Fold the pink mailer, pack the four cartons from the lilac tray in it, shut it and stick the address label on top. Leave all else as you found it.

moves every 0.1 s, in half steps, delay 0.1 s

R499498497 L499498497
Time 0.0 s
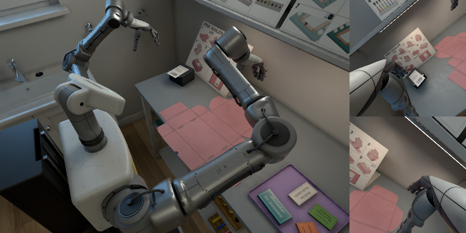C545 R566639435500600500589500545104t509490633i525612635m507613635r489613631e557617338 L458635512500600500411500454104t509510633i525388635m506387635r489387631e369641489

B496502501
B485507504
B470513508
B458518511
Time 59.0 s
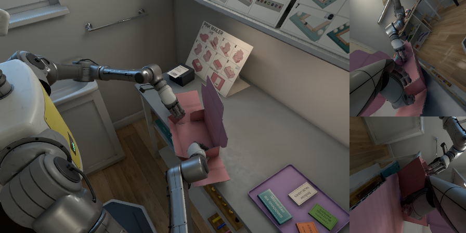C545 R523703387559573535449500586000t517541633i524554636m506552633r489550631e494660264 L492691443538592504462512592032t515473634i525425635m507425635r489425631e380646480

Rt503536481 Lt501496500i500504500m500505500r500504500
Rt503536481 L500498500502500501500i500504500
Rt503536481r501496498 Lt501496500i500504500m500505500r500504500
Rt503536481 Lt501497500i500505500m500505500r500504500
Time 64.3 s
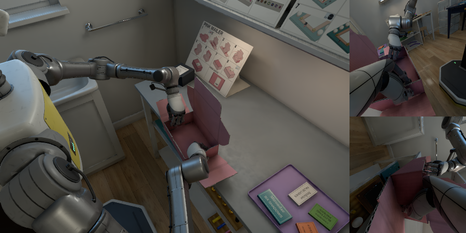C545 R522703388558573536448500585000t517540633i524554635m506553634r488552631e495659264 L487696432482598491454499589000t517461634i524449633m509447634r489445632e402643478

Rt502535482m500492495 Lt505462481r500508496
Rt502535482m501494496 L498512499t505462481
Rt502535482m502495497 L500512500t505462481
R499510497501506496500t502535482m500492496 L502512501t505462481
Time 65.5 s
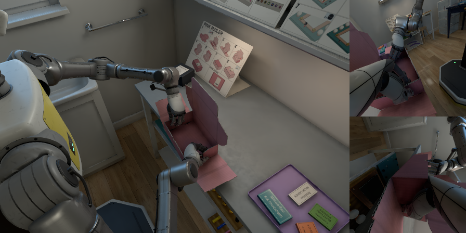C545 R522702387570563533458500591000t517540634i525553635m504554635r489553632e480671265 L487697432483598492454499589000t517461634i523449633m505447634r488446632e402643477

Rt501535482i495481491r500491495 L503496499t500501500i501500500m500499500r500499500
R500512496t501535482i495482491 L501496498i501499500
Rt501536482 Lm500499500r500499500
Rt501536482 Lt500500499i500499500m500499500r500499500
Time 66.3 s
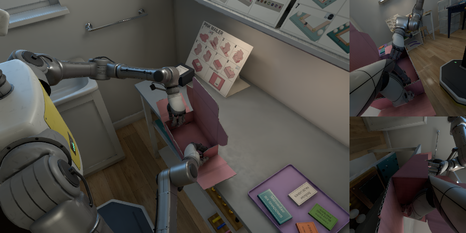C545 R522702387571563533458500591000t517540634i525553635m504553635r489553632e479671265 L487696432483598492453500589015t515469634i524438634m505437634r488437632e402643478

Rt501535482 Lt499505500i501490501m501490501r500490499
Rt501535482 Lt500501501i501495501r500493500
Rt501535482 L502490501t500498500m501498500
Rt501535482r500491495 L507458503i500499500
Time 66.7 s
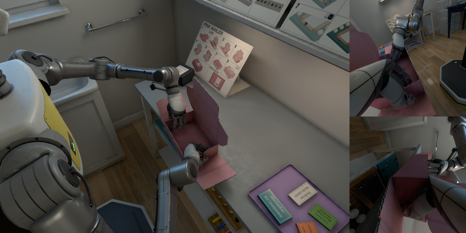C545 R522702387571563533458500591000t517540634i525553635m504553635r489553632e479671265 L488696432483598492453500589029t515473634i525428635m506427635r488427631e402643478

Rt501535482 L512424507t500499500i500498500m500499500r500498500
Rt501536482 L512406518497500492500t499504500i500494500m500495500r500495500
Rt501536482 L508406529491500484500t499508500i500491500m500492500r500492500
Rt501535482 L502412544489500474500t498510500i500490500m500490500r500490500
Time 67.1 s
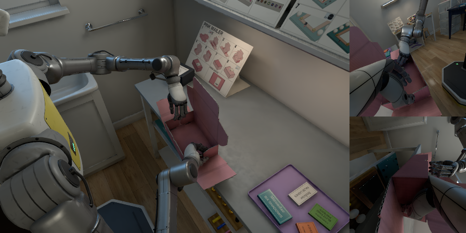C545 R522702387571563533458500591000t517540634i525553635m504553635r489553632e479671265 L490678436489599489454505588037t514475634i525423635m506423635r488422631e402636482

Rt501535482 L496424559485500468500t498511500i500489500m500489500r500489500
Rt501535482m501491495 L484452578480500468500t498511500i500490500m500489500r500490500
Rt501535483 L472480592476498473500
Rt501535483 L459510602473498481500
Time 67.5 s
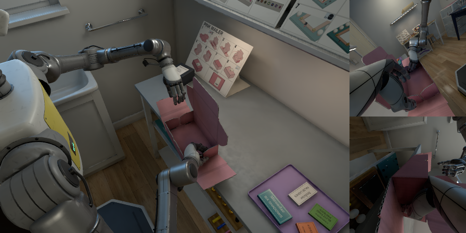C545 R522702387571563533458500591000t517540634i525552635m505553634r489553632e479671265 L488667451511597477456526586062t512488634i525410635m506410635r488410631e389634486

Rt501535483 L454528604474498485500m500499500
Rt500535483i495483492 L452536604475496488500e463514496
Rt500535483r500491495 L453540600475496488500e481514494
Rt500535482m500490494 L457552591473498487500
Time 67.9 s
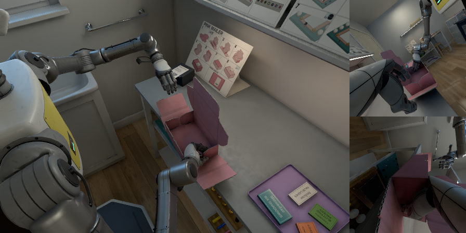C545 R522702387571563533458500591000t517540634i526552635m506553635r489553631e479671265 L479673472522589459459546578065t512490634i525409635m506409635r488409631e380637485

Rt500536482i495484492 L467570571469498485500
Rt501536482r501491495 L485594533469500485500
Rt501536482 L498602499473500487500
Rt500535482i496480490 L503568486486500492500
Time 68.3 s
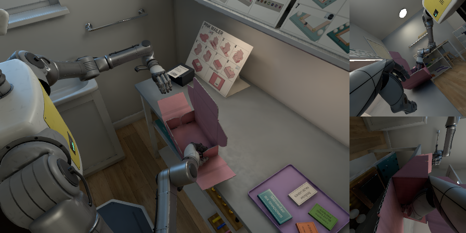C545 R522702387571563533458500591000t517540633i523553635m506553634r489551631e479671265 L476690480532574441465567565065t512490634i525409635m506409635r488409631e388647479

Rt500535483r501493496 L502526490496500499500
Rt500535483m499490494
Rt500535483i496481491r500493496
Rt500535483
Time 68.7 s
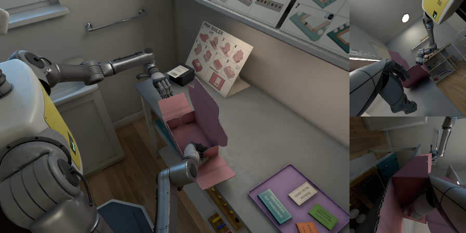C545 R522702388571563533458500591000t517540633i524553635m506553634r490552631e479671265 L476693480533573440465569564065t512490634i525409635m506409635r488409631e390648477

Rt500535483 L505498493500502500500
Rt500535483 L524496477496506499500
Rt500535483 L542494461494512498500
Rt500535483 L544490449494512498500
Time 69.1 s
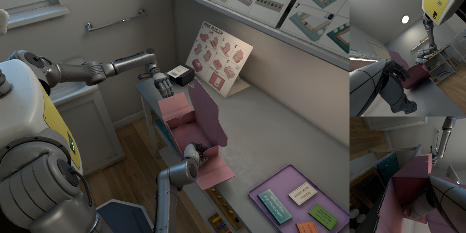C545 R522702387571563533458500591000t517540633i524553635m506553634r489552631e479671265 L480693476531571436469571564065t512490634i525409635m506409635r488409631e396648476

Rt500535483 L538484448495508496500e530502490
Rt500535483 L526478452
Rt500535483 L519474454496502499500i500499500r500499500
Rt500535483 L517476453
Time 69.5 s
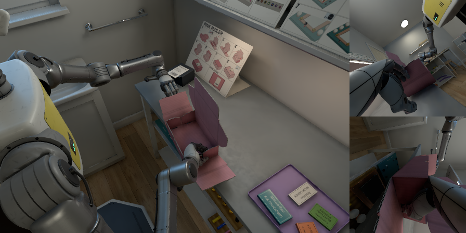C545 R522702387571563533458500591000t517540633i524553635m506553634r489552630e479671265 L486689466529569433472573563065t512490634i525409635m506409635r488409631e397650474

Rt500535483 L519480452496502499500
Rt500535483 L520484450496502499500
Rt500535483 L520484450494504498500r500501500
Rt500535483 L519486452t500499500i500501500
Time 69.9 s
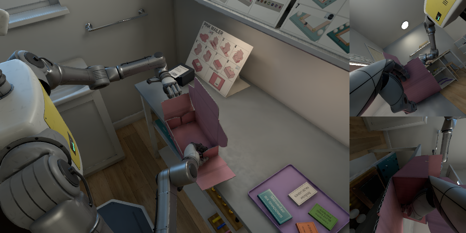C545 R522702387571563533458500591000t517540633i524553635m506553634r489552630e479671265 L491685455528567431474575561065t512490634i525409635m506409635r488408631e397652472

Rt500535483 L519488452497502497500
Rt500535483 L519492452e508508490
Rt500535483 L518498451498500499500t500499500i500502500m500502500r500502500
Rt500535483 L517506453500500500500m500501500r500503500
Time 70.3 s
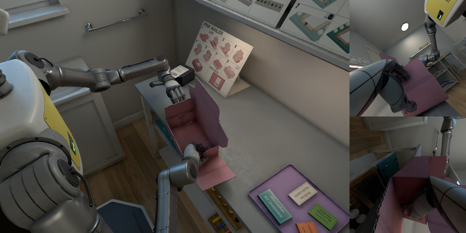C545 R522702387571563533458500591000t517540633i524553635m506553634r489551630e479671265 L495684446528565430476576561063t512489634i525411635m506409635r488409631e398655470

Rt500535483 L516514455504500501500t501489499i500506500m500503500
Rt500535483 L516526455509500504500t502476497i499512499m500506500
Rt500535483 L515536458517500507500t502475496i499514499m500506500r500506500
Rt499535483 L512536466526500510500t503468491i499520496m500511499
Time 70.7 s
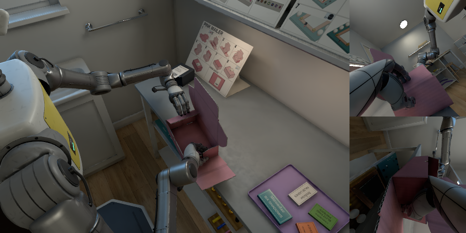C545 R522702387571563532458500591000t517540634i524553635m506553634r489552630e479671265 L498689437526570434474572565036t515470632i524421635m506417635r488413631e400657467

Rt499535483 L508528475532500513500t498510502i501497501m500502501
Rt499535483r500495497 L506526479536500512500t497517503i501495501r500502500
Rt499535483i496480490 L505524483538500513500t497513504i500498501m500498501r500502500e505476519
Rt499535483 L503520488537500515500t500495500i500506500m500503500r500505500
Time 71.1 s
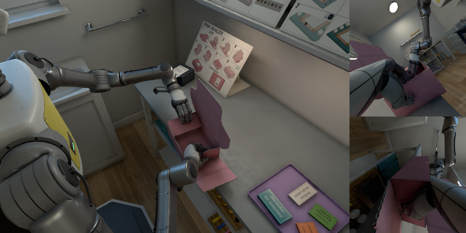C545 R522703387570563532458500591000t517540633i524554636m506552634r488550630e479671265 L499694434519586453468551580045t514479634i525418636m506418635r488418631e400654470

Rt499534483 L500516494535500514500t501489499i499508499r500508500
Rt499534483m499490493 L501516496535500514500t501492499
Rt499534483 L499516497537500515500t500495499i500506499m500503500r500505500
Rt499534483 L500516496538500513500t500495499i500505499r500502499
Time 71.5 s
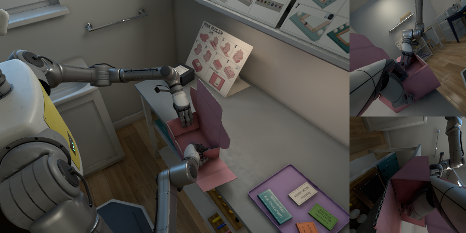C545 R522703387570563532458500591000t517540633i524554636m507552634r488550630e479671265 L499698434509597476464525590031t515470633i524424635m506422635r488424632e403648473

Rt499534483m498489493 L500516496536500512500t499495499i500506499m500502499r500502499
Rt499534483r501496498 L501516496535500514500t500494499m500503499r500502500
Rt499534483m497487492 L501514496533500513500t500493498i499506499r500501500
Rt499534483m497486491 L501508498521500506500t500493498i499507499m500503500
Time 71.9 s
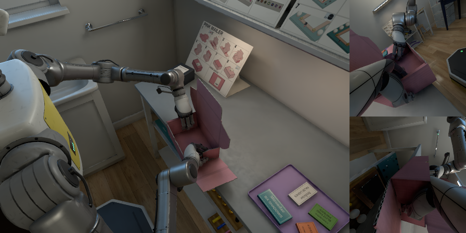C545 R522703387570563532458500591000t517540633i524554636m509552634r489551630e479671265 L499701434499600501463499593025t516466633i525426635m506425634r488426631e408644474

Rt499534483 Lt500492498i499508499r500502500
Rt499534483m498488492 Lt500490498
Rt499534483m500491494 Lt500489497i499509498
Rt499534483 L496506505493500497500t500488496m500503499r500503499
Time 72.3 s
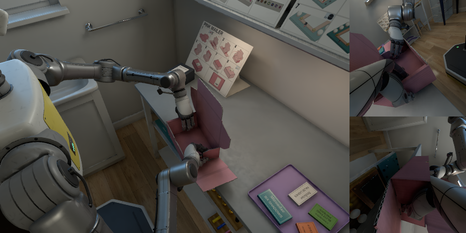C545 R522703387570564532459500591000t517540633i524554636m506552634r489551630e479671265 L499701434499600504463496593025t516466633i524426635m506425635r488426631e409644474

Rt499534483m499490493 L494504509485500494500t500487496i499510498
Rt499534483m498488492 L494504509481500493500t500486496m500504499
Rt499534483m497486491 L497502507481500493500t500486496i499512497m500505499
Rt499534483r500496498 L497502507480500492500t500485496i499513497m500506499r500503499
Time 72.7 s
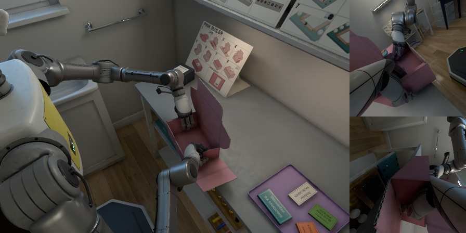C545 R522703387570563532459500591000t517540633i524554636m507552634r489551630e479671265 L499701435503600493463508593022t516464632i524426635m506426635r488427631e405646474

Rt499534483m498487492 L495502507480500492500t500485495i499515496m500507498r500504499
Rt499534483m499489493 L495502507480498492500t500484495i499516496
Rt499534483 L495500507479498494500t500483494i499517495m500508497
Rt499534483 L497500507479500494500t500483494m500508497r500505499
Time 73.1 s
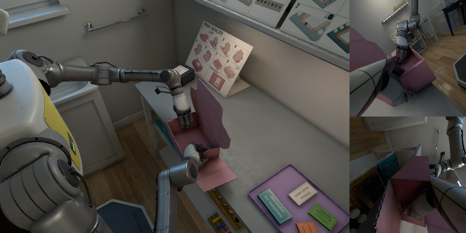C545 R522703387570563532458500591000t517540633i524554636m507552634r489551630e479671265 L499701436509597479464523590016t517461632i525429635m507428634r488428631e402649473

Rt499534483 L498500506480500492500t500483494i498516495m500507498
Rt499534483 L499498504480500492500t499483494i498516495m500507498r500505499
Rt499534483 L499496504481500493500t499483494
Rt499534483 L497498501487500495500t499481493i498514495m499505499r500502500
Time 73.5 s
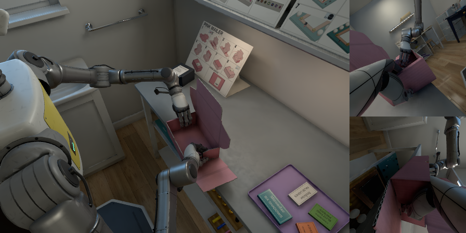C545 R522703387571563533458500591000t517540633i524554636m507552634r489551630e479671265 L498701437514593466466537586006t518457631i525436634m507435633r488433630e401651472

Rt499534483 L499498497496500499500t499480492r500501500
Rt499534483i495480490m499488492 L499496497509500504500t500478491i498513495m500504499r500502500
Rt499534483r500497498 L500498496517500507500t500477490i498514495m500505498
Rt499534483m499489493 L500498494520500508500t499476489i498516494m500506498e512478513
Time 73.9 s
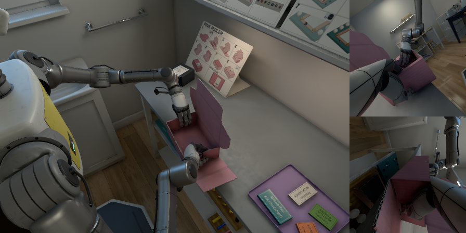C545 R522703387571563533458500591000t517540633i525554636m505552634r489551630e479671265 L498702437511595471465531588005t518456631i525436634m506435633r488433630e401650472

Rt499534483i495481491m501492495 L502498494520500508500t499476489i498517494m500507498r500503499
Rt499535483i495482491 L501498496513500505500t500474488i497518493m500508497
Rt499534483m499489493 Lt500472487i497518493
Rt499534484i495479490m498488493 Lt500471485i497519492m499508497
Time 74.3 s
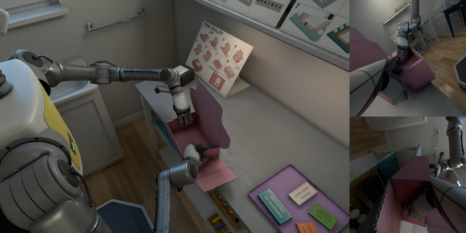C545 R522703387571563533458500591000t517541633i524554636m506553634r489551630e479671265 L498701436508598480464521591004t518456632i525437634m507436633r488435630e402647474

Rt499534483i495478489m499489493r500497499 Lt500470485i497520492m499509497r500503500
Rt499534483m500490494 Lt500470485
Rt499534483i495481490m497487491 Lt500470485m500509496
Rt499534483i494481491m497486491 Lt499470485r501504499
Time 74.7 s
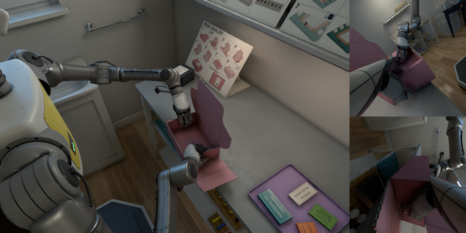C545 R522703387571563533458500591000t517540633i525554636m508552634r489551630e479672265 L498701436508598480464521591004t518456632i523437635m506436634r488435631e402647474

Rt499534483 Lt499470485i498520491
Rt499534484m498488493 L501502498504500501500t499470485
Rt499534483i494482491m500490494 L502502494513500505500t499470485
Rt499535483 L504502491522500509500t498470485r500504499
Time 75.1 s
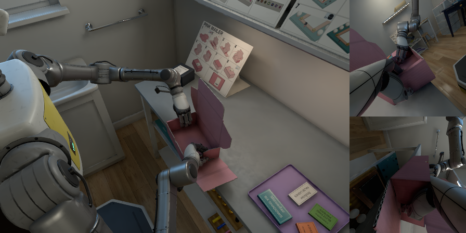C545 R522703387571563533458499591000t517540633i526554636m505552634r489551630e479672265 L498701436506598484464517592004t518457632i523437635m506437634r489436631e403646474

Rt499535483m500491494 L504504489527500509500t498470484
Rt499535483m503498499r500497499 L504504489523500507500t498469484i499519492
Rt499535483m503497498 L502504494504498501500t498468484i499518492
Rt499535483m502493496 L500502500483498493500t498468484i498517493
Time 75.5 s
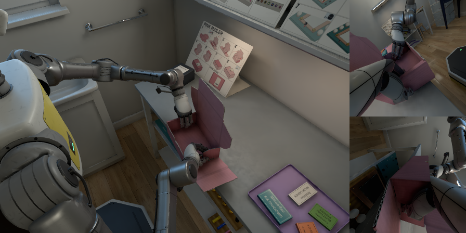C545 R522702387571562533458499591000t517540633i526554636m505553634r488551631e479672265 L499701436502600496463504593004t517458633i526439634m506438633r489438630e406644475

Rt499534483m500490494r501495498 L497502503474500490500t498467483i496515493m500506497
Rt499534483m499489493 L497502503472502489500t498467483
Rt499535483m500490494 L499502504472500489500t498468484i497516493r500503499
Rt499535483m501493496 L497500501472500489500t497469484i498517492
